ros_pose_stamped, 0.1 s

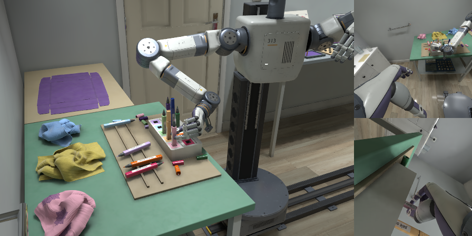R 399 -511 896, 20 -96 -18, 98 21 1, 4, tips 15 33 125, 16 59 126, 7 45 65, -10 41 58, -22 42 52. L 401 79 1164, -31 -16 -94, -60 80 6, 96, tips 15 12 123, 21 -106 124, 4 -106 125, -13 -107 122, -28 -104 102. Base. Camera 1357 -707 1456, -87 18 -45, 20 98 0
right_pose: {position: {x: 0.3992, y: -0.5111, z: 0.8965}, orientation: {x: 0.487, y: 0.594, z: -0.400, w: 0.500}}
right_gripper: {position: 0.0043}
right_thumb: {thumb_x: 0.0151, thumb_y: 0.0327, thumb_z: 0.1247}
right_index: {index_x: 0.0156, index_y: 0.0591, index_z: 0.1259}
right_middle: {middle_x: 0.0068, middle_y: 0.0448, middle_z: 0.0646}
right_ring: {ring_x: -0.0100, ring_y: 0.0415, ring_z: 0.0576}
right_little: {little_x: -0.0219, little_y: 0.0416, little_z: 0.0522}
left_pose: {position: {x: 0.4006, y: 0.0790, z: 1.1638}, orientation: {x: 0.318, y: -0.932, z: 0.029, w: 0.174}}
left_gripper: {position: 0.0960}
left_thumb: {thumb_x: 0.0150, thumb_y: 0.0120, thumb_z: 0.1231}
left_index: {index_x: 0.0211, index_y: -0.1056, index_z: 0.1242}
left_middle: {middle_x: 0.0040, middle_y: -0.1062, middle_z: 0.1253}
left_ring: {ring_x: -0.0125, ring_y: -0.1069, ring_z: 0.1215}
left_little: {little_x: -0.0281, little_y: -0.1044, little_z: 0.1022}
base: {forward: 0.0000, left: 0.0000, turn_left: 0.000}

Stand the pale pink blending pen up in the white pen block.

right_pose: {position: {x: 0.3993, y: -0.5112, z: 0.8968}, orientation: {x: 0.488, y: 0.595, z: -0.399, w: 0.499}}
right_gripper: {position: 0.0000}
right_thumb: {thumb_x: 0.0161, thumb_y: 0.0367, thumb_z: 0.1237}
right_index: {index_x: 0.0166, index_y: 0.0551, index_z: 0.1249}
right_middle: {middle_x: 0.0067, middle_y: 0.0449, middle_z: 0.0650}
right_ring: {ring_x: -0.0104, ring_y: 0.0410, ring_z: 0.0584}
right_little: {little_x: -0.0216, little_y: 0.0417, little_z: 0.0520}
left_pose: {position: {x: 0.4007, y: 0.0789, z: 1.1638}, orientation: {x: 0.318, y: -0.932, z: 0.028, w: 0.174}}
